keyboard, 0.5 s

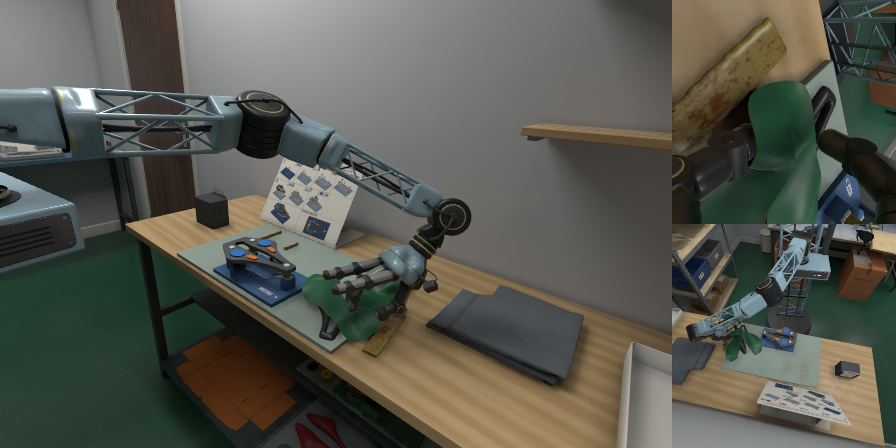R 91 461 661, -61 77 -21, -72 -64 -26, 44, tips 0 -29 176, 30 124 158, 0 38 178, -30 125 157. Base. Camera 514, 1 36 93, 100 -4 0

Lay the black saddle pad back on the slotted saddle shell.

> a1 r3 s2 x4 thumb 0 5 0 middle 0 -3 1
